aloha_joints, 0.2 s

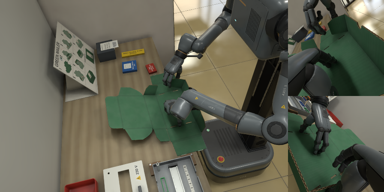R joints -20 32 -35 127 7 -43 10, 405 -103 870, 17 11 -98, 82 53 20, 50, tips 16 13 124, 26 79 125, 6 79 124, -13 41 67. L joints 21 46 -54 107 66 -48 -37, 444 69 816, 1 -3 -100, -14 99 -3, 96, tips 17 13 121, 29 -106 123, 6 -107 124, -13 -40 67. Torso joints 752. Base. Camera 607 726 1776, -3 -65 -76, -98 18 -12
[0.372, 0.798, -0.936, 1.860, 1.159, -0.838, -0.654, 1.00, 0.017, 0.013, 0.121, 0.029, -0.106, 0.123, 0.006, -0.107, 0.124, -0.013, -0.040, 0.067, -0.341, 0.565, -0.618, 2.214, 0.117, -0.754, 0.172, 0.52, 0.016, 0.013, 0.124, 0.026, 0.079, 0.125, 0.006, 0.079, 0.124, -0.013, 0.041, 0.067, 0.752, 0.000, 0.000, 0.000]

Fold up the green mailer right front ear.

[0.376, 0.785, -0.951, 1.833, 1.159, -0.846, -0.661, 0.92, 0.016, 0.008, 0.122, 0.029, -0.106, 0.123, 0.006, -0.099, 0.126, -0.013, -0.041, 0.067, -0.285, 0.541, -0.679, 2.202, 0.113, -0.787, 0.158, 0.49, 0.016, 0.016, 0.123, 0.026, 0.079, 0.125, 0.006, 0.079, 0.124, -0.013, 0.041, 0.067, 0.752, 0.000, 0.000, 0.000]
